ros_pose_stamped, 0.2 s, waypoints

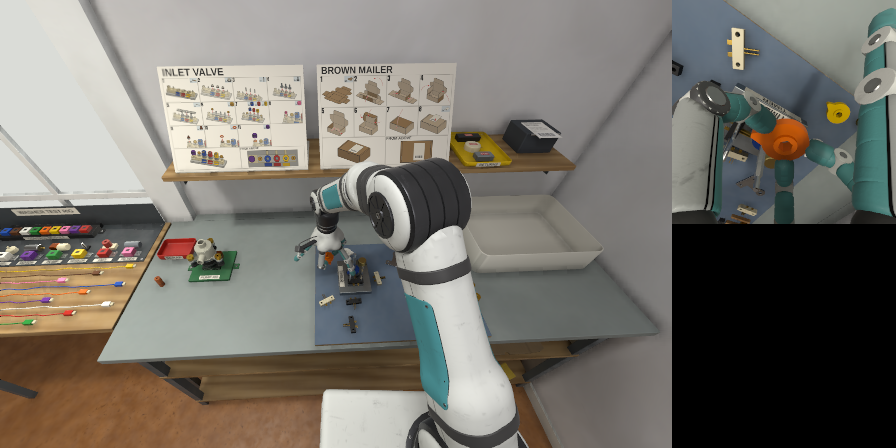R 573 227 146, 0 0 -100, 96 -27 0, 36, tips 0 -24 132, 98 -32 141, 16 22 132, -15 21 132, -93 -30 143. Base. Camera 24 189 857, 71 1 -71, 2 -100 0
pose: {position: {x: 0.5731, y: 0.2270, z: 0.1463}, orientation: {x: -0.798, y: -0.602, z: 0.000, w: 0.001}}
gripper: {position: 0.0360}
thumb: {thumb_x: 0.0000, thumb_y: -0.0243, thumb_z: 0.1324}
index: {index_x: 0.0982, index_y: -0.0319, index_z: 0.1412}
middle: {middle_x: 0.0161, middle_y: 0.0222, middle_z: 0.1322}
ring: {ring_x: -0.0152, ring_y: 0.0214, ring_z: 0.1320}
little: {little_x: -0.0932, little_y: -0.0303, little_z: 0.1428}
base: {forward: 0.0000, left: 0.0000, turn_left: 0.000}

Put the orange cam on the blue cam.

pose: {position: {x: 0.5777, y: 0.2141, z: 0.1559}, orientation: {x: -0.651, y: -0.759, z: 0.001, w: 0.001}}
gripper: {position: 0.0220}
thumb: {thumb_x: 0.0000, thumb_y: -0.0206, thumb_z: 0.1305}
index: {index_x: 0.1005, index_y: -0.0330, index_z: 0.1399}
middle: {middle_x: 0.0132, middle_y: 0.0183, middle_z: 0.1302}
ring: {ring_x: -0.0133, ring_y: 0.0185, ring_z: 0.1303}
little: {little_x: -0.0898, little_y: -0.0290, little_z: 0.1451}
base: {forward: -0.0005, left: 0.0001, turn_left: 0.000}
